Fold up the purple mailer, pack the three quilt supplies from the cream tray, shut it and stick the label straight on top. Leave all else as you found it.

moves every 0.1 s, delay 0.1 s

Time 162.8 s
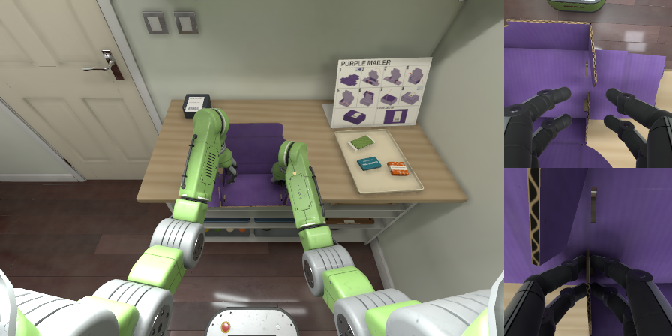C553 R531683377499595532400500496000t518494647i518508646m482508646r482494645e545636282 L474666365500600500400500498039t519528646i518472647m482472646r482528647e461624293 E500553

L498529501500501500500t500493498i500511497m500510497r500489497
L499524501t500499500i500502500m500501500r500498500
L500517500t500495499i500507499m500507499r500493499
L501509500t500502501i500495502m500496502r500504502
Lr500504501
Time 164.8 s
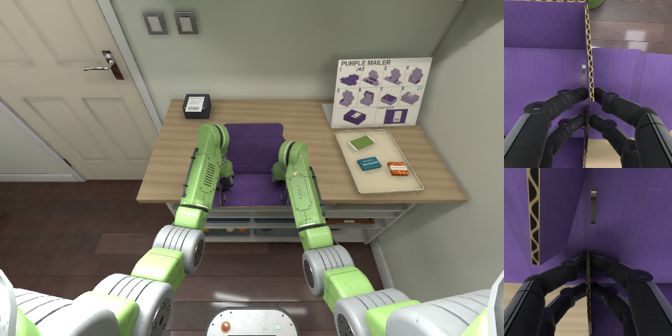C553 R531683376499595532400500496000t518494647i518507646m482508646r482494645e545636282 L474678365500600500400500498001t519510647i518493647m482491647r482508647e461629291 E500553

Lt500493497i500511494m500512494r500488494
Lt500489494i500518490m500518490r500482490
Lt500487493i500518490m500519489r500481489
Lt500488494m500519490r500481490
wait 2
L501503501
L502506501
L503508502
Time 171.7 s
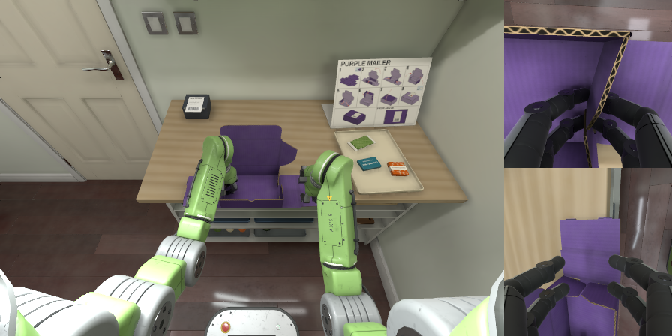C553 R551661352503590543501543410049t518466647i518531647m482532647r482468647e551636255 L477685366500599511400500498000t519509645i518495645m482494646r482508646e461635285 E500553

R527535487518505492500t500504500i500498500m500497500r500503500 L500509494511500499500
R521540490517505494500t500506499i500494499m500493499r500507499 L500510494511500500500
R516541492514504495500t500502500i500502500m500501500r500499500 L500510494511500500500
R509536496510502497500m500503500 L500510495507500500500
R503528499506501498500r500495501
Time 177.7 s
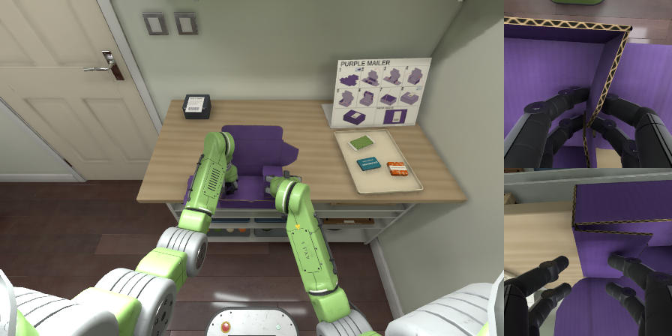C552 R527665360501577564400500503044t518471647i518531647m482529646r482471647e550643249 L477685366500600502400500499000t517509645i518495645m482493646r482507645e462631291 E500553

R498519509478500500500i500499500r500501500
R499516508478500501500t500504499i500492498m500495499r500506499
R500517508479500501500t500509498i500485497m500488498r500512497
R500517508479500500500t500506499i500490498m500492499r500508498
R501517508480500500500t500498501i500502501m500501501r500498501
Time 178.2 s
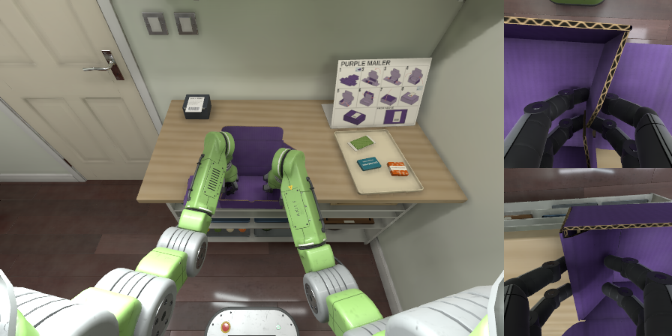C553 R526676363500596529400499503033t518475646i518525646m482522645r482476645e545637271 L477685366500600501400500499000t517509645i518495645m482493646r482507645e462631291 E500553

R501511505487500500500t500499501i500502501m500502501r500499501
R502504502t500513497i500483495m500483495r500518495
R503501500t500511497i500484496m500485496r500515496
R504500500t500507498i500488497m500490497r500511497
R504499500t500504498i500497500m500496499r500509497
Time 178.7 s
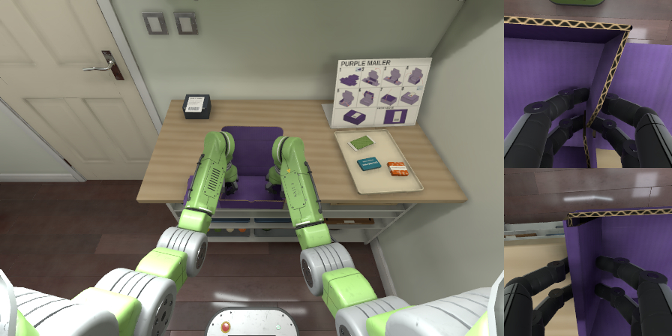C553 R527680364500599514400500503019t518481645i518516644m482515644r482481645e543633282 L477685366500600501400500499000t517509645i518495645m482493646r482507645e462631290 E500553

R505500500t500505498i500496499m500494498r500510497
R505500500i500493498m500491497
R506500500t500504499i500489497m500489496r500509497
Rt500504499i500488496m500487495r500510496
Rt500504499i500485495m500485494r500510496
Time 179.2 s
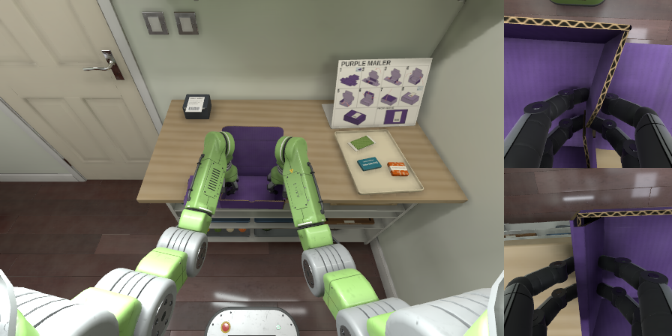C553 R529680364500599514400499502018t518484644i518519645m482517645r482485644e544633281 L478685366500600501400500499000t517509645i518495645m482493646r482507645e462631290 E500553

Rt500504498i500484493m500483493r500511495
Rt500505498i500483493m500482492r500512494
Rt500506498i500482493m500481492r500513494
Ri500481492m500480491r500514494
Rt500507497i500480491m500479490r500516493
Rt500508497i500478491m500477490
Rt500509496i500477490m500476489r500518492
Ri500476489m500475488r500519491
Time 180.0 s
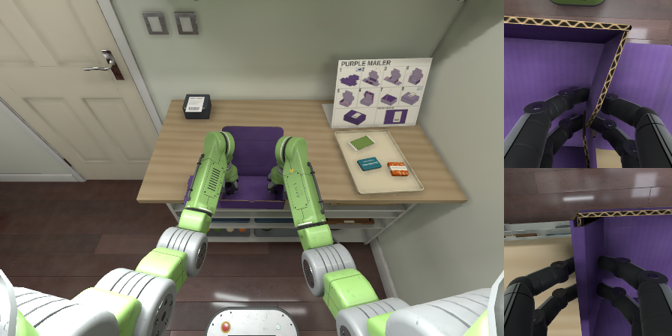C553 R529680364500599514400499502016t518485644i518518645m482516645r482486644e544633281 L478685366501600501400501499000t517509645i518495645m482493646r482507645e462631290 E500553

Rt500510495i500475488m500475487r500520490
Rt500511496i500474488m500473487r500521490
R504500501t500512495i500473487m500472486r500522489
Ri500472486m500472485r500523488
Rt500513494m500472485r500524487
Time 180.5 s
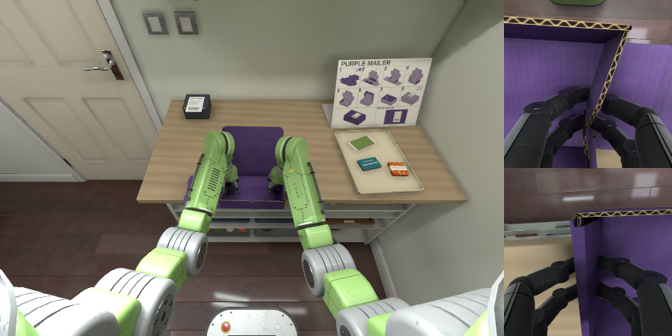C553 R529680364500599514400499502014t518486644i518516644m482515644r482486644e544633281 L478685366500600501400500499000t517509645i518495645m482493646r482507645e462631290 E500553

Rt500512494r500524487
Rt500511494i500481490r500523487
Rt500512494i500480489m500477486r500524486
Ri500479489m500475486r500525486
Rt500513494i500478488m500474485r500525485
Rt500514493i500477487m500473484r500526484
Rt500511494i500482490m500479488r500521488
Rt500504498i500493497m500492497r500508497
Rt500499500i500501500m500501500r500499500
Rt500499500i500501500m500501500r500499500
Rt500498500i500501500m500501500r500498500
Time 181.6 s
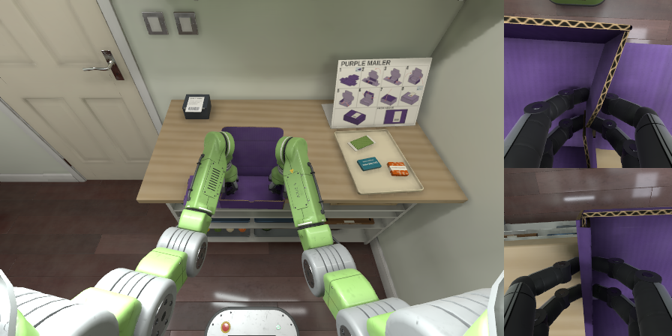C553 R530680364500599514400500503006t518488642i518510642m482510643r482489643e544633281 L477685366500600501400500499000t517509645i518495645m482493646r482507645e462631290 E500553

Rt500498500i500501500m500501500r500498500
Rt500497500i500502499m500502499r500497500
Rt500499500
hold
hold
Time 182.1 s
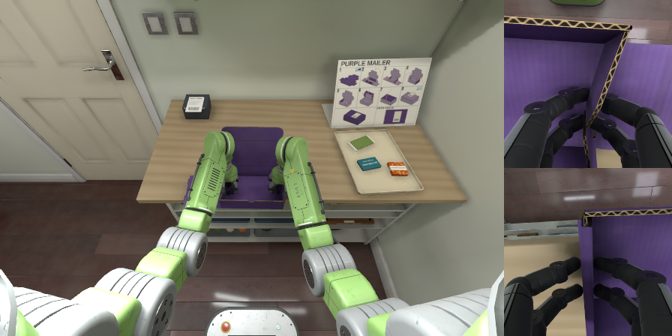C553 R530680364500599514400500503012t518485643i518514642m482514642r482486643e544633281 L477685366500600501400500499000t517509645i518495645m482493646r482507645e462631291 E500553

R499500500
Rt500496502i500505503m500505503r500495502
Rt500493503i500507504m500507504r500493503
Rt500493503i500508503m500507503r500493502
R499499500t500495502i500505502m500505502r500495502
R499489500t500497501i500504501r500497501
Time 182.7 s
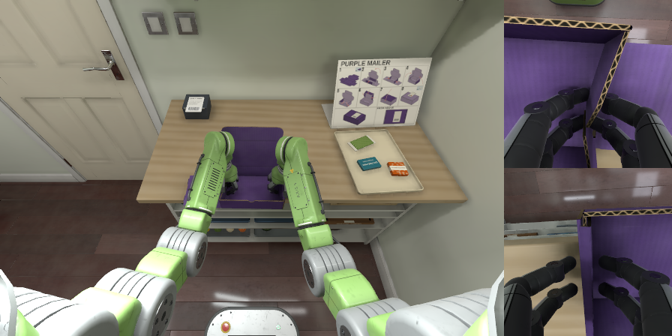C553 R530680364500599514400500503026t518479646i518521645m482521646r482478646e544633281 L477685366500600501400500499000t517509645i518495645m482493646r482507645e462631291 E500553

R500478500499500500500m500502501
R503474501497500500500
R507475502494500500500m500501500
R512483503491500501500m500501500
R516492503490500501500
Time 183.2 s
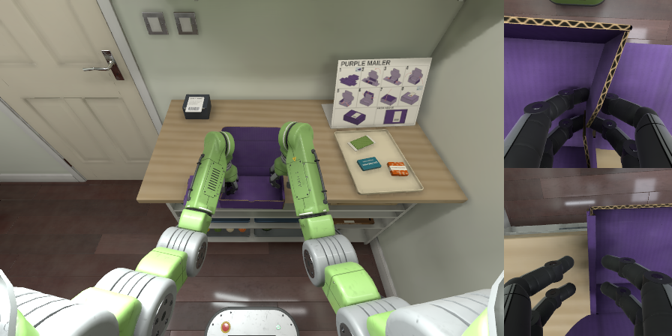C553 R532668364500600509400500503031t518477646i518524646m482523647r482476647e544629285 L477685366500600501400500499000t517509645i518495645m482493646r482507645e462631291 E500553

R512501502493500500500
R504508501
R500512500
R500514499
R499513499i500504502m500504501
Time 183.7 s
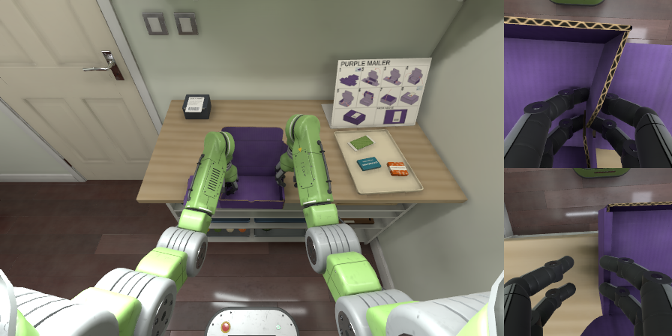C552 R536669365499600501400499503028t518477646i518521645m482521645r482476647e546625291 L477685366500600501400500499000t517509645i518495645m482493646r482507645e462631291 E500553

R500510499i500505503m500505502
R500501499i500507504m500507503
R500492499i500508504m500507503
R498491499i500507503m500507502
Rm500502500
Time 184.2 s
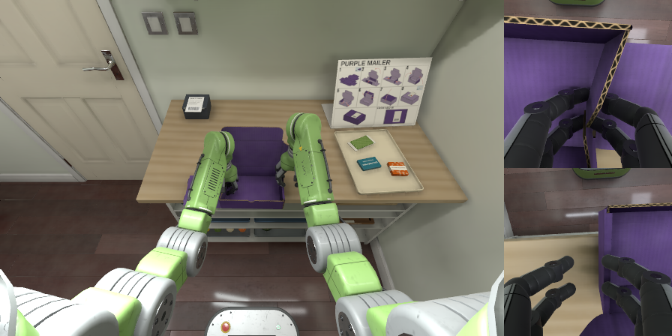C553 R536667364499600501400499503033t518477646i518525648m482525647r482476647e545624290 L477685366500600501400500499000t517509645i518495645m482493646r482507645e462631290 E500553

Ri500499499m500499499
Ri500497498m500497499
hold
hold
R483500501t500494500i500506500m500505500r500494500
R467499503t500488500i500511500m500511500r500488500
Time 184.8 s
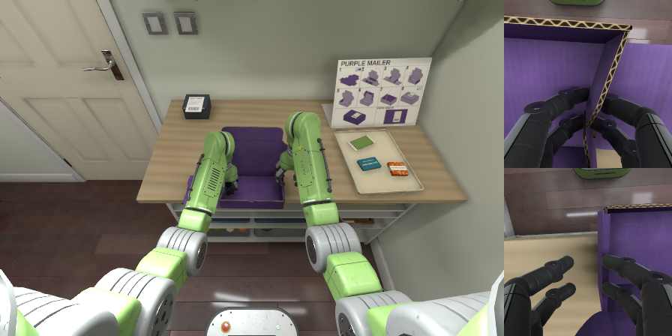C553 R535666364500600501400500503032t518476646i518524646m482524647r482476647e545624290 L477685366500600501400500499000t517509645i518495645m482493646r482507645e462631290 E500553

R461500504t500484500i500516500m500516500r500484500
R463504504t500486500i500514500m500514500r500486500
R471515505
R479523506
R486528504
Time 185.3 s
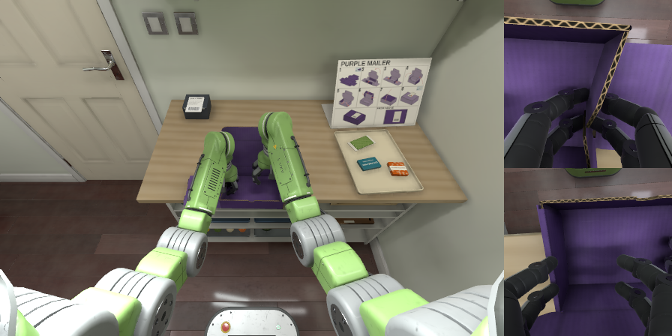C552 R517668367501600501400501503071t519454646i518542647m482542647r482452646e538623294 L477685366500600501400500499000t517509645i518495645m482493646r482507645e462631291 E500553

R490533504t499505501i500498500m500498500r500506502
R495533503t499517501i500486499m500486499r500522502
Rt498532499i500471494m500471494r500541498
R500504506499500500500t498546495i500459486m500459486r500559490 L500504505499500500500
R500504505499500501500t498549493i500466486m500466486r500562487
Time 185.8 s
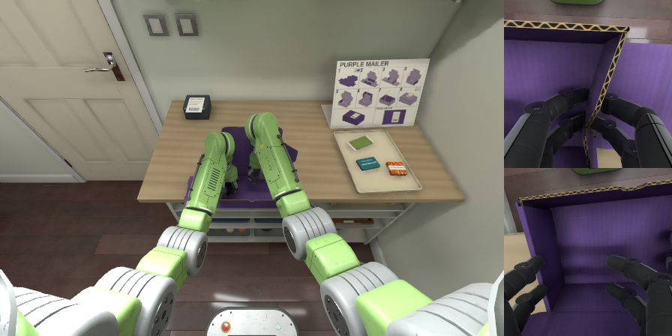C552 R514670371511599501401511507059t520447645i518523643m482522644r482445645e533621300 L477686368500600502400500499000t517509645i518495645m482493646r482507645e462631293 E500553

R499506505i500483493m500483493r500544485
Rt500506499i500498502m500498502r500512498
Rt500500501i500503504m500499502r500507499 L499504496
Rt500472507i500538512m500535510r500469509
Rt500486506i500527510m500523508r500479508
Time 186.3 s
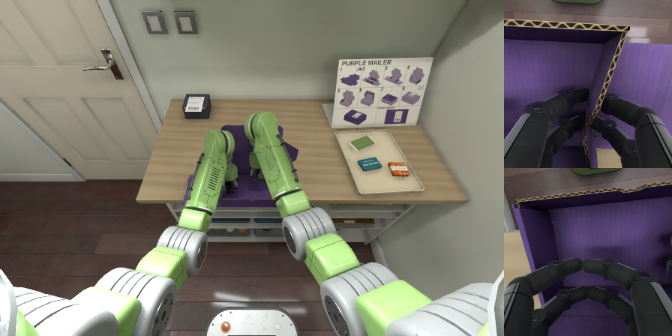C553 R513671369508600501401508506001t518486641i518503638m482506639r482493639e533621296 L477685366500600502400500499000t518508645i518495645m482493646r482507645e462631290 E500553

Rt500487503i500525505m500523505r500477505
R498501499500499501500t500493500i500515501m500514501r500486501
R496501497500498503500t500488500i500514500m500514500r500486500
R495502496500497504500t500489500i500510500
R495504497500497505500r500494500
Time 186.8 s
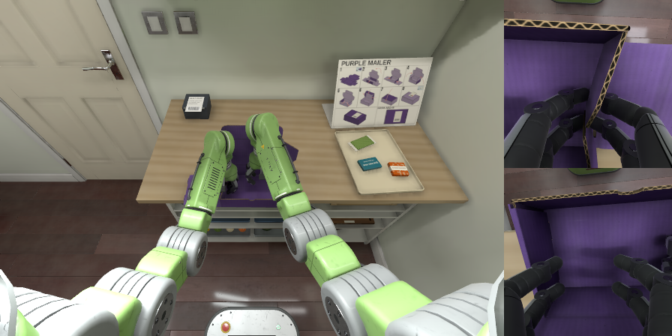C553 R512671368505600501400505504062t518461646i518539647m482539647r482461647e534621296 L477685366500600502400500499000t518508645i518495645m482493646r482507645e462631290 E500553

R495506497500498504500t500497500
R496507498500498503500
R497509498500498503500
R498511499
R499512500
